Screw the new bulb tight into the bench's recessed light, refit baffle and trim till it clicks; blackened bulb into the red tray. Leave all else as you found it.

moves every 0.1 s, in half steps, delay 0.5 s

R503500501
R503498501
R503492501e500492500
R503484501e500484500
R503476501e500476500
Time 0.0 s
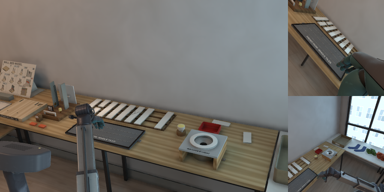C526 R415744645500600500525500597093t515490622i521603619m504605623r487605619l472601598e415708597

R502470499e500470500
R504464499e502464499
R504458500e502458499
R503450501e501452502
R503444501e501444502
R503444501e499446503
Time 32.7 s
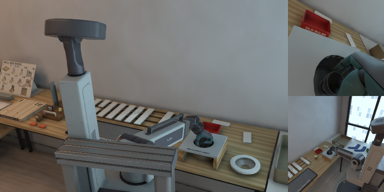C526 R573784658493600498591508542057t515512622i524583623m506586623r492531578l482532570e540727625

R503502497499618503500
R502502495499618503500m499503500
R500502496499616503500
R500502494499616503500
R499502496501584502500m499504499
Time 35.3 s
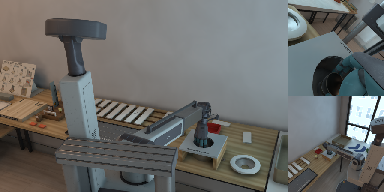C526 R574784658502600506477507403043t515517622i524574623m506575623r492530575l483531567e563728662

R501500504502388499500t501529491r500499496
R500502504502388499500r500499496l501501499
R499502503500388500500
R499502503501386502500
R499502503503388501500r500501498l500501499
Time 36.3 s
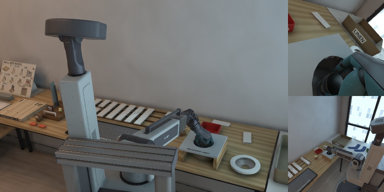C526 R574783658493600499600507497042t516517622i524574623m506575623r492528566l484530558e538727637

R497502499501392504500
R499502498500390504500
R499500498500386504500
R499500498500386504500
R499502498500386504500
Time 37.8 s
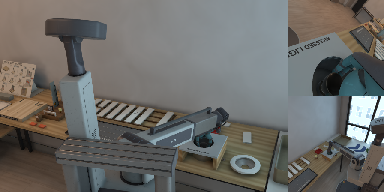C526 R574783658507600500401507511042t515517622i524574623m506575623r492529564l483531556e580727638

hold
Rt502525493i498485497m499486496r500500499
Rt501511498i499494499m500494498
R501502502499502498500t500499500i500501500m501500500r499500500l499500500
Rm501500500r499500500l499500500
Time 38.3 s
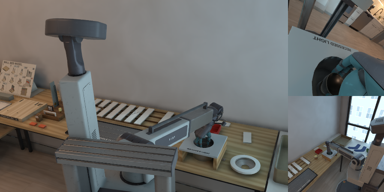C526 R574783657505600504414507449042t515517622i524574623m506575623r492529564l483531556e577728654

Rt500499500m500501500r500500499l501500500
R501502502500508500500i500501500r501500500l501500500
R501502502500548500500t500498500i500502500m500502500
R500500500500590500500t500495500i500507500m500505500r500500503l500500502
R498500501500610500500i499509500m500508500l500500508
R499500503500616500500t500498500i499505500m500505500r499501509l500500510
R499498503503616501500m500501500l500500505
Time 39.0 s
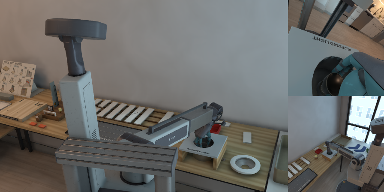C526 R574783657506600504414507450046t515515622i524576623m507577623r492529564l482531556e577728654

R497498503502616499500i500498500r499501504l500500505
R499500503502618499500r500501503l500500504
R500500504502618499500t501501500r500501503l500500504
R501500504502618499500r500501503l500501502
R501500502499618498500l500501502
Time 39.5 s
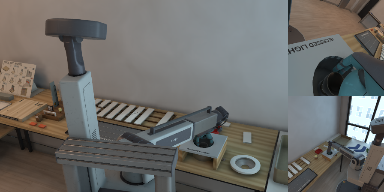C526 R574783657507600497403508522059t515511622i524585623m507584623r492529570l482531562e581728639

R501500502499616498500m499500500l500501502
R500498504501614497500l500501502
R501498504501612497500
R501500504501610497500
R501500504499608498500
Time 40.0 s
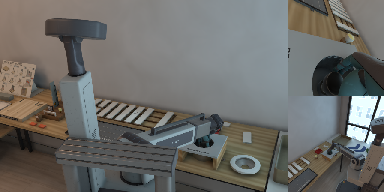C526 R574783658502600493472508596057t515512622i524583623m507583623r491531577l482531568e567727620

R501500504499608496500
R503500503499612496500m500501500
R504500500499616498500
R504500500497618499500
R504498500497616499500
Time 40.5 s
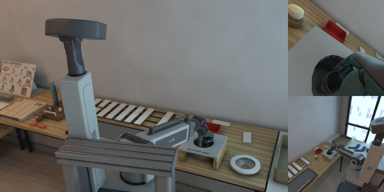C526 R574783658494600495568508573056t515512622i524583623m506583623r491531578l482532570e546726619

R502500499497616499500
R501500497498616501500
R501500497498618501500
R501500497496618501500
R500500500499616503500
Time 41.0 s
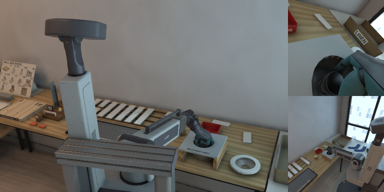C526 R574783658493600502598508481056t515512622i524583623m507582623r491531578l482532570e538727638

R499500498499616503500
R499500498499584503500
R500500500499538503500
hold
hold
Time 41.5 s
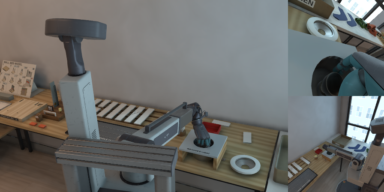C526 R574783658499600507531507405056t515512622i524583623m507582623r491531578l482532570e551727659

Ri500502500m500500499
Rt500504500i500499500m500496500
Rt500505500m500495500
R500500500
Ri500498500m500495500
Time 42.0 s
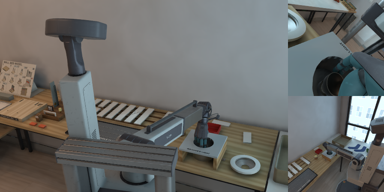C526 R574783658502600507473507404056t515512622i524583623m506583623r491531578l482532570e564728662

R500500500500498500500t500497500m500495500
Rm501500500
Rm500501500
Ri500499500
hold
hold
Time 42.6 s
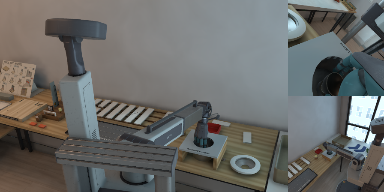C526 R574783658502600507473507404049t515515622i524581623m506577623r491531578l482532570e564728662

R501500502500496500500i500499500
R501500502500482500500
R501500502500464500500
R501500502500434500500t500511499i500499500m500494499r500500498l501500499
R503500501500406500500t501522496i499493500m500488497r500499496l501499497
R501500502500390500500t502529492i499488499m500484495r500499496l502499496
R501498502499388498500m500484495r500499496l502499496
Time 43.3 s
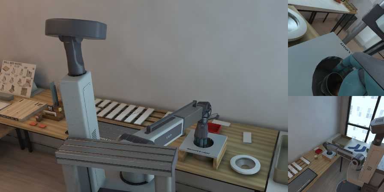C526 R574783658501600507477507403051t515513622i524580623m506578623r491531578l482532570e563728662

R501498502501386497500t502530491i499487498m500480495r500499496l502500496
R503498501502388499500r500499496l501499496
R501500502502388499500m500480494r500499496l501499496
R501500502502388499500t501530490r500499496l501499496
R499500503502386499500r500499496
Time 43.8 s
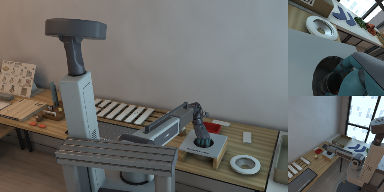C526 R574783658496600506549507413043t516518622i523576623m506576623r492530575l483531567e550727658

R499500503502388499500r500499496
R499500503503390501500r500500496l500501499
R498500501503390501500
R498500501503392501500
R498500501503394501500r500500497l500501499
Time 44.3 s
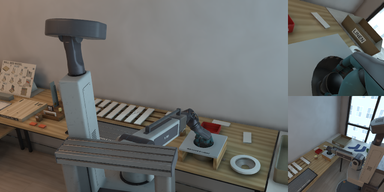C526 R574783658493600500600507497042t517518622i524576623m506576623r492529569l484530560e538726637

R498500501501392502500
R498500501501388502500
R500500500501386504500
R500500500501386504500
R499500498500388504500
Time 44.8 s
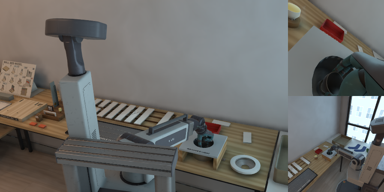C526 R574783658497600493556508582042t516519622i524576623m506576623r492529566l483531558e546726619

R499500498499388503500
R500498500499388503500
R500498500499388503500
R502500499499386503500
R501500497498388501500
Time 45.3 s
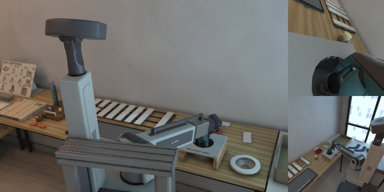C526 R574783658504600494459507591042t516519622i524576623m506576623r492529565l483531556e566726620

R502500499498388501500
R502498499498392501500
R500496500498426501500
R501494502497468499500
Rt502528491i499489498r500500498
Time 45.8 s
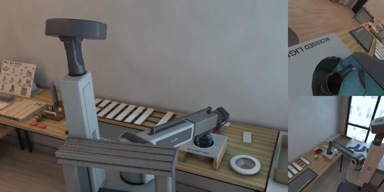C526 R574782658507600500401507511042t515519622i524576623m506577623r492529565l483531556e581727639

R500498500t501521495i499493499m499484496
R500500500500502500500
hold
hold
R500492500500506500500t502525493i499491499m500483495
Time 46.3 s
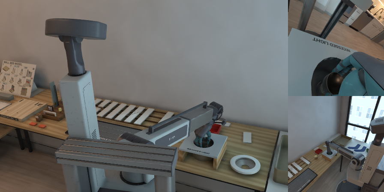C526 R574781657506600503414507449043t515519622i524576623m506576623r492529565l483531556e577727654

R500484500500512500500t502528492i499490499m500482495
R501470502500526500500t503531490i499488498m500480493
R499454503500540500500
R499440503500562500500
R500430504500580500500
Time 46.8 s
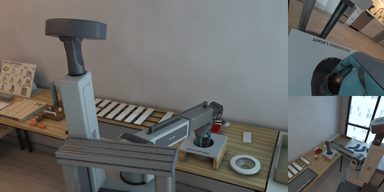C526 R574781657506600503414507450043t515518622i524576623m505576623r492529564l483531556e577726654

R508434521500590500500
R515446546500594500500
R525468578503590501500
R533488605503580501500
R536500621502574499500
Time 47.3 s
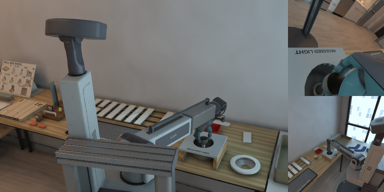C526 R574770658507600501401507486042t516518622i524576623m506576623r492529564l483531556e580718649

R537502623502572499500
R539502622504572499500
R539502622504572499500
R539502622503574497500
R539504622503574497500
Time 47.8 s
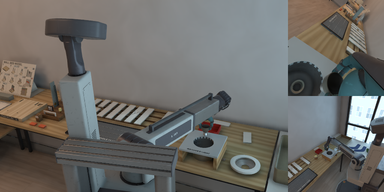C526 R579760675505600495421507560042t516518622i524576623m506576623r492529564l483531556e584708645

R536514615503568497500
R531530600503558497500
R519542568501540497500
R508548533501520497500
R502534512
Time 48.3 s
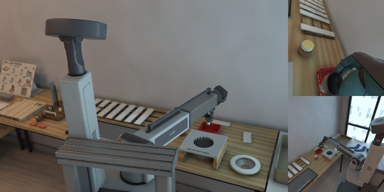C526 R590760707501600493475507597042t516518622i524576623m506576623r492529564l483531556e584708663

R501514502
hold
R500500500
R500502500
R499518498500500496500t501530490
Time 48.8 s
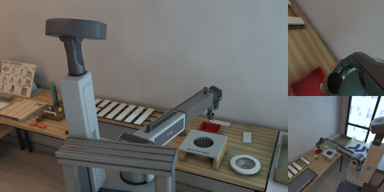C526 R595769725499600494512506599042t516518622i524576623m506576623r492529564l483531556e582715680

R497540497500500494500
R497560497500500494500
R497570499499500496500
R500558500
R500538500
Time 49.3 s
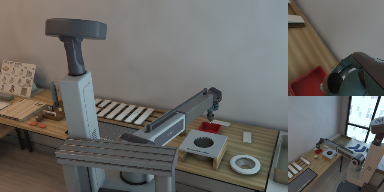C526 R595770725500600494512506599042t516518622i524576623m506576623r492529564l483531556e581717680

R500518500
hold
hold
Rt501519496i499493500m500488497r500500499
Rt500503500i500499500m500498500r500500499
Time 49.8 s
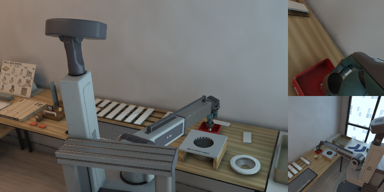C526 R595785724504600494512506599042t515518622i524576623m506576623r492529564l483531556e579729679

R502504499500498500500t500499500i500501500m500501500r499500500
Rr499500500
Rt500500499i500501500r500500499
Rt500499500m500501500r501500500
R500500500t500496500i500504500m500504500
R500498500t500492500i500508500m500508499r499501504l500499504
R500488500t500493500i500508500m500508499r499501506l499500509
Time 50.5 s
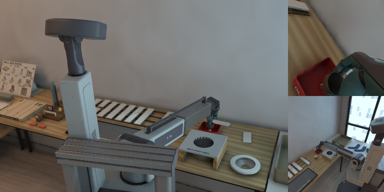C526 R595786724504600494511505599046t515516622i524577623m506578623r492528564l483531556e579731679

R500476500t500497500m501504500l500499508
R500456500i500501500r500500506l500501508
R494438500500496500500r500500505
R470430500500484500500r500501503l500502505
R442436498499468503500r499501502
R414458498499452503500r499501502
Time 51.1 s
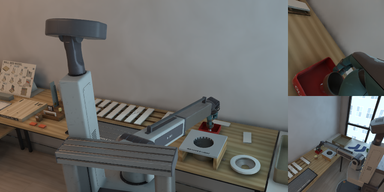C526 R595786724504600494511506599061t515509622i524585623m506585623r492529568l483531560e579731679

R395484499499442503500l500501502
R384498498498436505500r500501501
R386502498498436505500
R392502497497440503500
R401502498497446503500
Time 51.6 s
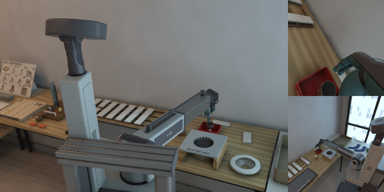C526 R589771724505600494499506600062t515509622i524586623m507586623r492530576l482532569e576718679

R425504498497458503500
R449508500497470503500
R475506501
hold
hold
